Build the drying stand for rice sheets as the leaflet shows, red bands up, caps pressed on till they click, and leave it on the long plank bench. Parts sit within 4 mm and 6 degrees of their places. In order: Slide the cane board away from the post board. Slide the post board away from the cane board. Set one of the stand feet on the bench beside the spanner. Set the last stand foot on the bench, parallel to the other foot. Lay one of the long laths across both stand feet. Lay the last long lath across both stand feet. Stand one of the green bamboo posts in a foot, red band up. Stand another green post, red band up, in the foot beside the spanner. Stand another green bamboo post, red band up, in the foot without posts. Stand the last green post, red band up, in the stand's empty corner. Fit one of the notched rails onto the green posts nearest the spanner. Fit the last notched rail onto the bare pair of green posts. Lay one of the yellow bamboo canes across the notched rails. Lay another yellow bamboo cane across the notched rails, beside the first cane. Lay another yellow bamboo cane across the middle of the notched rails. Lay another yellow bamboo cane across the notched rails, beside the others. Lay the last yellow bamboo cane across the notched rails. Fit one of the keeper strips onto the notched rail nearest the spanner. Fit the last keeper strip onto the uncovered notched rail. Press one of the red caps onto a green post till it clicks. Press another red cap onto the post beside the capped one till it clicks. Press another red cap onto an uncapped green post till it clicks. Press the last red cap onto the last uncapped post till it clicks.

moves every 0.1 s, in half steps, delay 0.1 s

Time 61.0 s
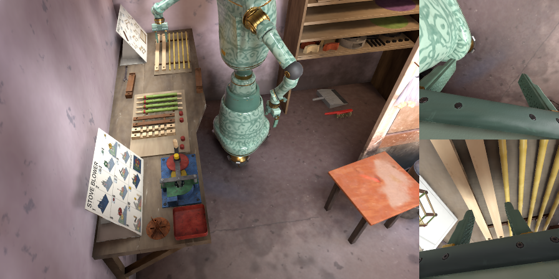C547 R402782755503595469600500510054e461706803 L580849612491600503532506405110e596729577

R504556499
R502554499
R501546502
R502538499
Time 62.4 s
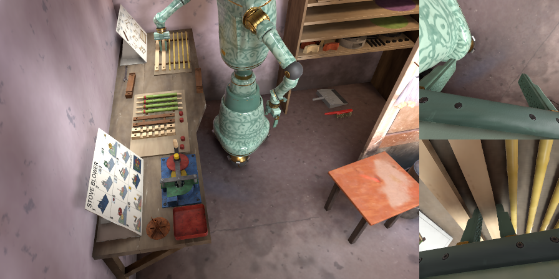C547 R403799754503595469600500510025e460714799 L580849612491600503532506405110e596729577

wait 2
R502476499500502500500
R500456496500506500500
R498456473500516500500
R493468445499528498500
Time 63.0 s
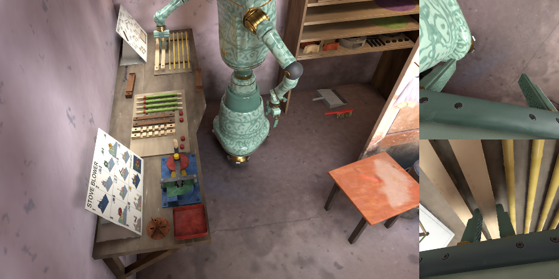C547 R403794754502595469600500507025e460711800 L580849612491600503532505405110e596729577

R490476418500534496500
R492480400500536496500e470506469
R496482394499536498500
R500486392497536499500
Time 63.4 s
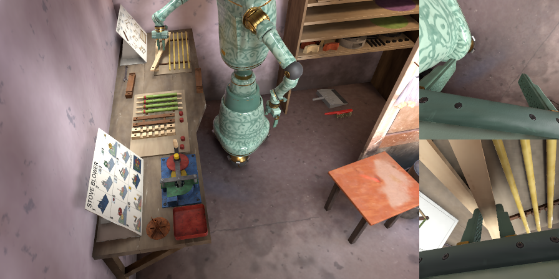C547 R401789737496595470598498483025e456711796 L580849612491600503532505405110e596729577

R503490391497538499500
R503492391499538498500
R509496393499536498500
R510498392497536499500
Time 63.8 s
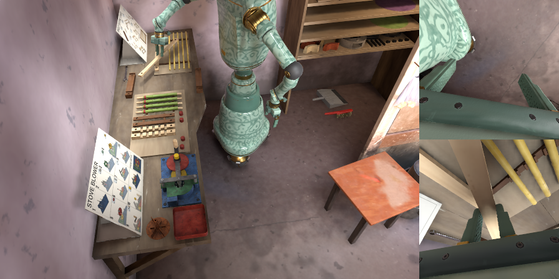C547 R401786713489595472589497455025e449716785 L580849612491600503532505405110e596729577

R514500395497538499500
R517502394500538500500
R518502396501536502500
R518502396499536503500
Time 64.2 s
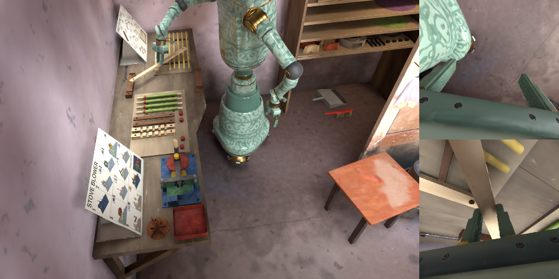C547 R404787689482595476573497431025e442721768 L580849612491600503532505405110e596729577

R518500396498536501500e485510398
R519500397500536500500
R519502397501536502500
R521504397501536504500
